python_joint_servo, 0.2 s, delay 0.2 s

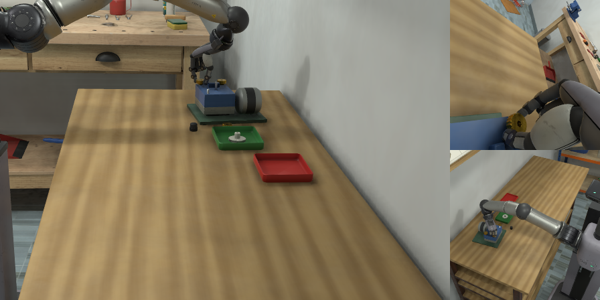R joints 148 54 -80 57 44 -100 -151, 186 -598 90, 0 0 -100, 57 82 0, 10, tips 14 24 104, 13 56 105, 5 38 53, -8 36 47. Torso joints 712. Base. Camera -1640 -605 549, 94 -4 -34, -2 -100 4
arm.servo_j([2.591, 0.945, -1.401, 0.996, 0.769, -1.749, -2.639])
arm.gripper.move(0.010)
arm.move_thumb(0.014, 0.024, 0.104)
arm.move_index(0.013, 0.056, 0.105)
arm.move_middle(0.005, 0.038, 0.053)
arm.move_ring(-0.008, 0.036, 0.047)
torso.move(0.712)
base.move(0.000, 0.000, 0.000)

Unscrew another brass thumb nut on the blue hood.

arm.servo_j([2.609, 0.930, -1.426, 1.037, 0.805, -1.718, -2.595])
arm.move_thumb(0.015, 0.023, 0.104)
arm.move_index(0.013, 0.057, 0.105)
